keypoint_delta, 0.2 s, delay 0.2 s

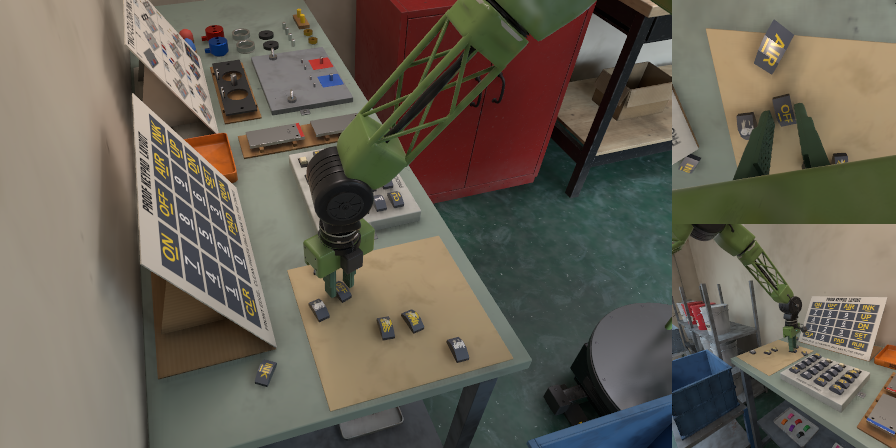R 3 748 590, 0 100 0, 82 0 57, 27. Base. Camera 1613, 0 70 71, 100 0 0

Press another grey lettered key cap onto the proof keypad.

R501511500514501509486501490 B500500500
